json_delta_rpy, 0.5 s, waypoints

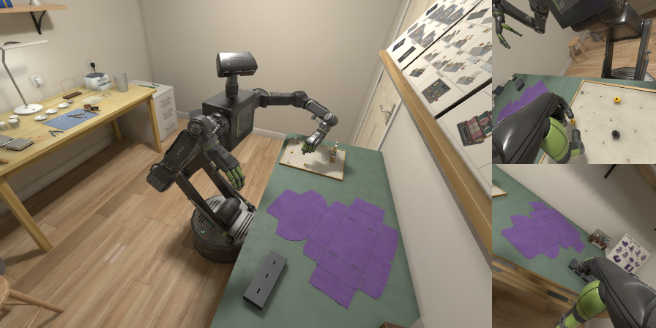R 256 -441 251, 0 0 -100, 100 0 0, 96, tips 15 -12 123, 21 106 124, 4 106 125, -13 107 122, -28 104 102. L 436 186 69, 0 1 -100, 49 87 1, 11, tips 18 -28 106, 18 -66 108, 7 -43 74, -10 -40 66, -21 -39 59. Base. Camera 588 -1036 835, -32 73 -60, 89 45 6

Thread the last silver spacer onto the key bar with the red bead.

{"right": {"position": {"x": 0.0, "y": -0.7, "z": -0.5}}, "left": {"position": {"x": -65.8, "y": -65.4, "z": -14.5}, "rotation": {"roll": 0.0, "pitch": 0.1, "yaw": -35.1}, "grip": 0.12, "thumb": {"thumb_x": -0.1, "thumb_y": 0.0, "thumb_z": -0.1}, "index": {"index_x": 0.0, "index_y": 0.0, "index_z": -0.1}, "middle": {"middle_x": 0.0, "middle_y": -0.7, "middle_z": -0.7}, "ring": {"ring_x": -0.1, "ring_y": 0.0, "ring_z": -0.3}, "little": {"little_x": 0.3, "little_y": 0.0, "little_z": 0.0}}, "base": {"forward": -0.2, "left": 0.1, "turn_left": 0.0}}
